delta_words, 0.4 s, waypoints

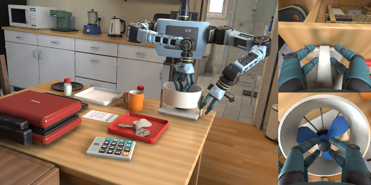R 246 363 1256, -1 100 0, -69 0 72, 21, tips 18 -19 131, 19 18 131, -19 18 131, -19 -19 131. L 361 447 1209, -41 90 17, -38 0 -93, 45, tips 18 31 131, 19 -31 131, -19 -22 131, -19 21 130. Base. Camera 498, 2 30 95, 100 -6 0

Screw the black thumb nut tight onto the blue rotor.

R down 1 near 1 cw 1 close 13t500507500i500493500m500493500r500508500 L right 0 close 1t500500500i500500500m500521492r500479492 B500500500
